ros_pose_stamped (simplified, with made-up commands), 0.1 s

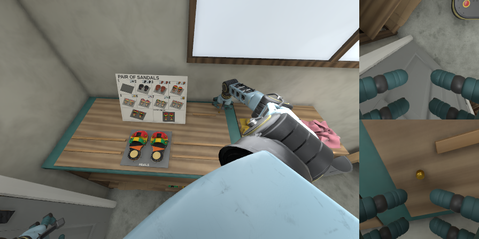R 390 -662 897, 11 -17 -98, 85 52 1, 21, tips 19 -19 109, 19 18 109, -19 19 109, -19 -19 109. L 343 314 962, 17 0 -98, -98 1 -17, 22, tips 19 19 109, 19 -19 109, -19 -19 109, -19 19 109. Base. Head -40 53. Camera 109 -49 1565, 46 -38 -80, -64 -77 0
right_pose: {position: {x: 0.3900, y: -0.6622, z: 0.8975}, orientation: {x: 0.488, y: 0.867, z: -0.048, w: 0.090}}
right_gripper: {position: 0.0213}
right_thumb: {thumb_x: 0.0186, thumb_y: -0.0191, thumb_z: 0.1094}
right_index: {index_x: 0.0186, index_y: 0.0183, index_z: 0.1088}
right_middle: {middle_x: -0.0186, middle_y: 0.0190, middle_z: 0.1086}
right_ring: {ring_x: -0.0186, ring_y: -0.0191, ring_z: 0.1086}
left_pose: {position: {x: 0.3427, y: 0.3143, z: 0.9618}, orientation: {x: -0.703, y: 0.706, z: -0.060, w: 0.063}}
left_gripper: {position: 0.0215}
left_thumb: {thumb_x: 0.0186, thumb_y: 0.0189, thumb_z: 0.1091}
left_index: {index_x: 0.0186, index_y: -0.0188, index_z: 0.1089}
left_middle: {middle_x: -0.0186, middle_y: -0.0185, middle_z: 0.1086}
left_ring: {ring_x: -0.0186, ring_y: 0.0186, ring_z: 0.1086}
base: {forward: 0.0000, left: 0.0000, turn_left: 0.000}
head: {pan: -0.697, tilt: 0.926}

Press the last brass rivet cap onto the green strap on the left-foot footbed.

right_pose: {position: {x: 0.3915, y: -0.6610, z: 0.8793}, orientation: {x: 0.488, y: 0.867, z: -0.047, w: 0.090}}
right_gripper: {position: 0.0215}
right_thumb: {thumb_x: 0.0186, thumb_y: -0.0191, thumb_z: 0.1095}
right_index: {index_x: 0.0186, index_y: 0.0186, index_z: 0.1089}
right_middle: {middle_x: -0.0186, middle_y: 0.0191, middle_z: 0.1085}
right_ring: {ring_x: -0.0186, ring_y: -0.0191, ring_z: 0.1085}
left_pose: {position: {x: 0.3430, y: 0.3142, z: 0.9617}, orientation: {x: -0.703, y: 0.706, z: -0.061, w: 0.063}}
left_gripper: {position: 0.0213}
left_thumb: {thumb_x: 0.0186, thumb_y: 0.0189, thumb_z: 0.1090}
left_index: {index_x: 0.0186, index_y: -0.0194, index_z: 0.1087}
left_middle: {middle_x: -0.0186, middle_y: -0.0182, middle_z: 0.1085}
left_ring: {ring_x: -0.0186, ring_y: 0.0182, ring_z: 0.1085}
base: {forward: -0.0001, left: 0.0000, turn_left: 0.000}
head: {pan: -0.695, tilt: 0.926}
